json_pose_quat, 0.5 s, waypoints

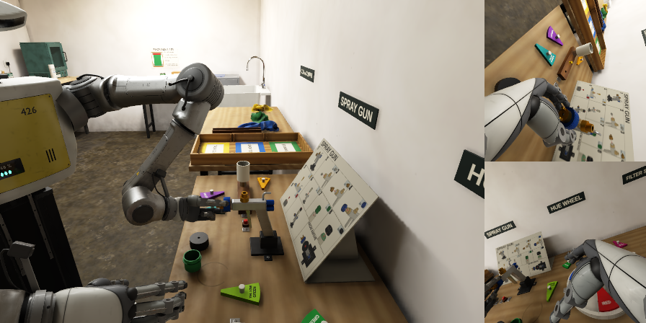R 616 -62 199, -8 84 -53, 97 18 13, 104, tips 9 -10 133, 25 112 135, 6 113 135, -11 113 131. L 553 275 160, 85 52 1, 38 -63 67, 48, tips 13 -18 134, 26 -82 135, 7 -83 135, -11 -43 69. Base. Camera 938 -295 596, -45 80 -40, 87 49 -1
{"right": {"position": [0.616, -0.062, 0.199], "rotation": [0.331, -0.535, -0.693, -0.352], "gripper": 0.104, "thumb": [0.009, -0.010, 0.133], "index": [0.025, 0.112, 0.135], "middle": [0.006, 0.113, 0.135], "ring": [-0.011, 0.113, 0.131]}, "left": {"position": [0.553, 0.275, 0.160], "rotation": [0.067, 0.563, 0.423, 0.707], "gripper": 0.048, "thumb": [0.013, -0.018, 0.134], "index": [0.026, -0.082, 0.135], "middle": [0.007, -0.083, 0.135], "ring": [-0.011, -0.043, 0.069]}, "base": [0.000, 0.000, 0.000]}

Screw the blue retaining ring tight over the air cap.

{"right": {"position": [0.616, -0.061, 0.200], "rotation": [0.330, -0.535, -0.694, -0.351], "middle": [0.007, 0.113, 0.135]}, "left": {"position": [0.553, 0.276, 0.159], "rotation": [0.379, 0.316, 0.631, 0.598], "thumb": [0.013, -0.019, 0.134], "index": [0.025, -0.083, 0.135], "ring": [-0.011, -0.043, 0.071]}}
